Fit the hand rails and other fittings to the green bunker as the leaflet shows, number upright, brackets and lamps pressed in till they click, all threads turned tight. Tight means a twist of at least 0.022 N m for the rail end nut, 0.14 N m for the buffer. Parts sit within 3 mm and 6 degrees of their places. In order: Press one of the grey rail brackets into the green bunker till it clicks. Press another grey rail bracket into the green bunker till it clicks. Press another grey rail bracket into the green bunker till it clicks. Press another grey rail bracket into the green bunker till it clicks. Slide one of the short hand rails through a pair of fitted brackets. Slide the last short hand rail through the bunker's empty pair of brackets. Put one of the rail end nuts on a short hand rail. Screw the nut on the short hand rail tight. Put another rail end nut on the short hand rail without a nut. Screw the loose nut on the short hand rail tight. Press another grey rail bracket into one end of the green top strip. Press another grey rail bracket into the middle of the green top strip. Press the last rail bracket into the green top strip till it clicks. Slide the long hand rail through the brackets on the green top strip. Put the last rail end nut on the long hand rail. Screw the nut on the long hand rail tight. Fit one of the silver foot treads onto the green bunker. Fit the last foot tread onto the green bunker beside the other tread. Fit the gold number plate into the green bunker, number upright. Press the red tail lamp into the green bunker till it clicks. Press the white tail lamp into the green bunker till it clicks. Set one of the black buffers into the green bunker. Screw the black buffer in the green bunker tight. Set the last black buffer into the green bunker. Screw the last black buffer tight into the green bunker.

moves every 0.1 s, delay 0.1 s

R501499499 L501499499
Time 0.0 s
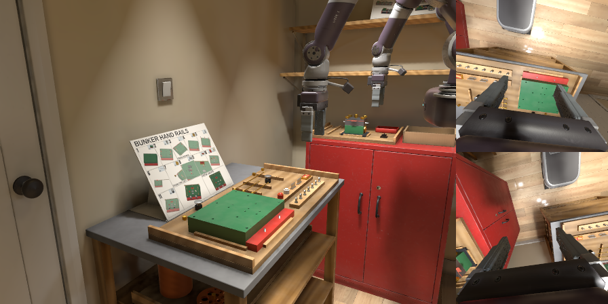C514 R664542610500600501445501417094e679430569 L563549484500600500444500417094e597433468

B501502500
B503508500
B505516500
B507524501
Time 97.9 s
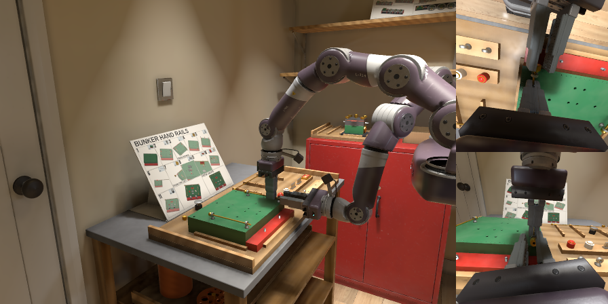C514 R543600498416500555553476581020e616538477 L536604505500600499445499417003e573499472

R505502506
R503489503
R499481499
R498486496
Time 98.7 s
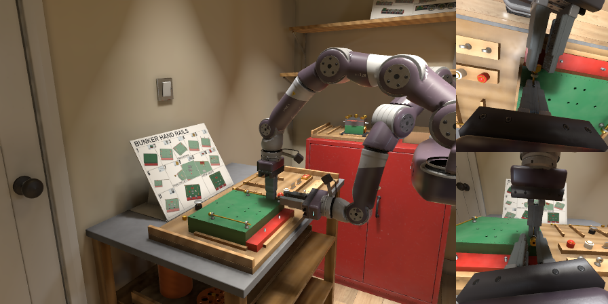C514 R543600498416500555553476581020e616538477 L536604505500600499445499417003e573499472

R505502506
R503489503
R499480498
R498485496
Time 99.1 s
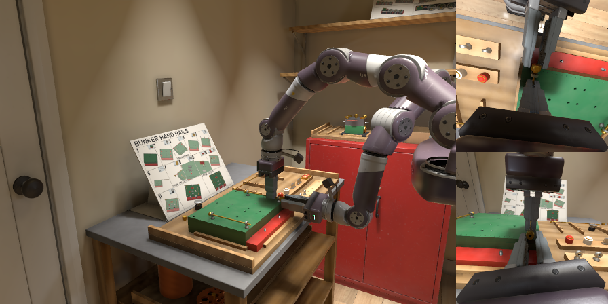C514 R544602500416500554553476582020e616539477 L536604505500600500445500416003e574499472

R497497495
R499510498
R503517503
R505513505
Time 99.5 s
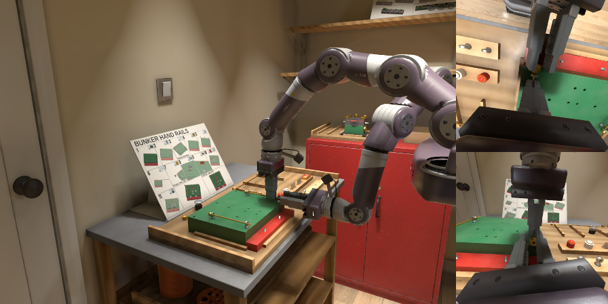C514 R543601498416499555554476581020e616538477 L536604505500600499445499417003e573499472

R505502506
R503488503
R499480498
R498485496
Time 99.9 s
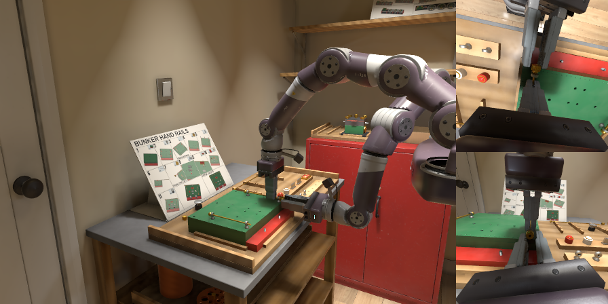C514 R544602500416500554553476582020e616539477 L536604505500600500445500416003e574499472

R497497495
R499510498
R503517503
R505512505
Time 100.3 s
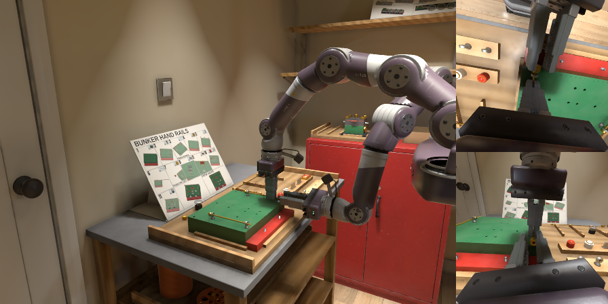C514 R543600498416500555553476581020e616538477 L536604505500600499445499417003e573499472

R505502506
R503489503
R500481498
R498486496
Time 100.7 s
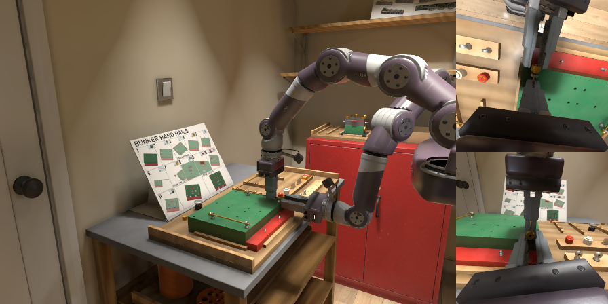C514 R544603500416500554553476582020e616539478 L536604505500600500445500416003e574499472

R497496495
R499509498
R502517503
R504513505
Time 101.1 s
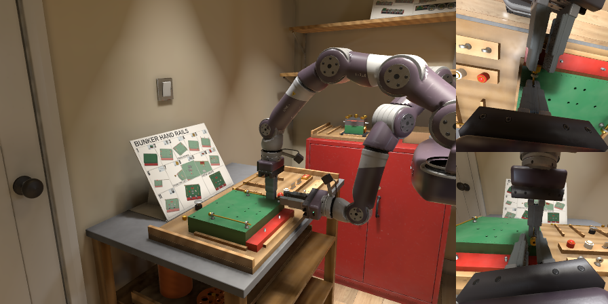C514 R543600498416499555553476581020e616538477 L536604505500600499445499417003e573499472

R505502506
R503489503
R500481498
R499485497
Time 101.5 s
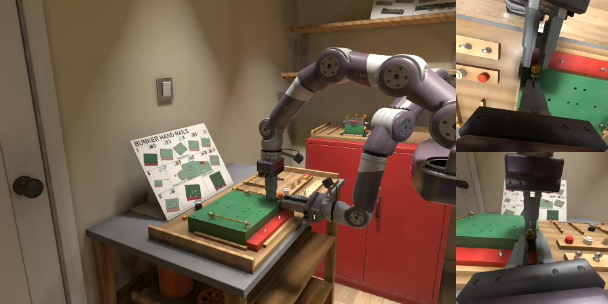C514 R544603500416500554553476581020e616539478 L536604505500600499445500416003e574499472

R499494498
hold
hold
R501499500
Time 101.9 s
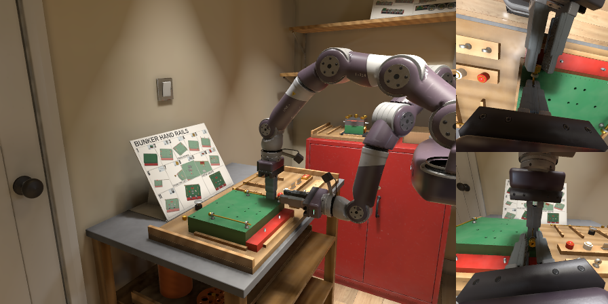C514 R543599499416500554553476581019e616536477 L536604505500600499445499416003e574499472

hold
R501499500
R500500498
R499502497
R501510500
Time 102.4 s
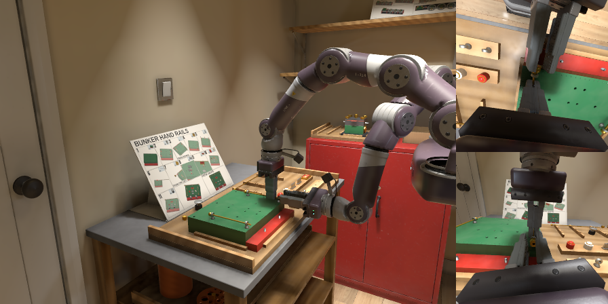C514 R543599498416500555553476581019e616536477 L536604505500600499445499416003e574499472

R503517503
R505513505
R505502506
R503488503
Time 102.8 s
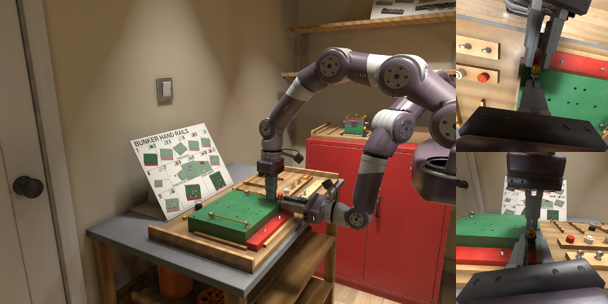C514 R544604500416499555553476581019e616541477 L536604505500600499445499416003e574499472

R499481498
R497486496
R497497495
R500510498
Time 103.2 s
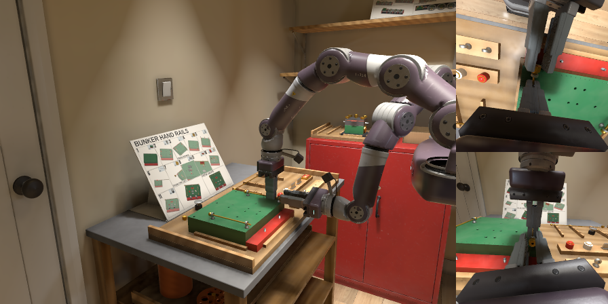C514 R543599499416500554553476581019e616536477 L536604505500600499445500416003e574499472

R503517503
R504513505
R505502505
R503488503
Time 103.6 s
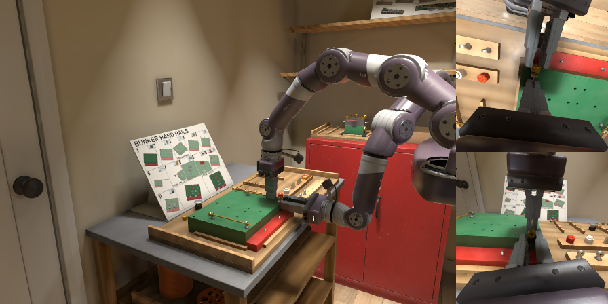C514 R543604499416499555553476581019e616541477 L536604505500600499445499416003e574499472

R500480498
R498486496
R497497495
R499510498
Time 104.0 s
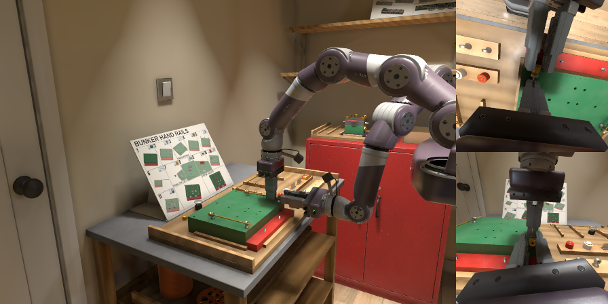C514 R543599498416500554553476582019e617536477 L536604505500600499445499416003e574499472

R503517503
R505512505
R505502506
R503489503
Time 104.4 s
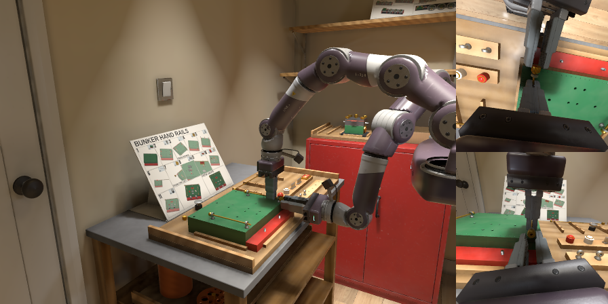C514 R544604500416500555553476581019e617541477 L536604505500600499445499416003e574499472

R499480498 L502502500
R498485496
R497496495
R499510498
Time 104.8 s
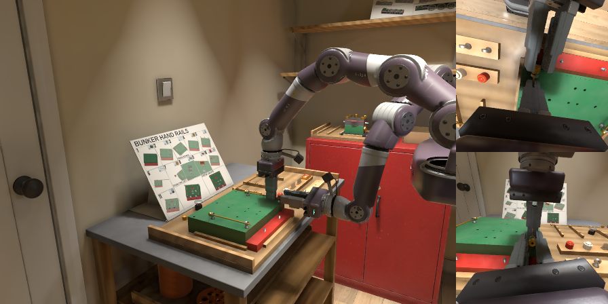C514 R543599498416500554553476581019e617536477 L536604505500600499445499416002e574499472

R503518503
R505513505
R505502505
R503488503
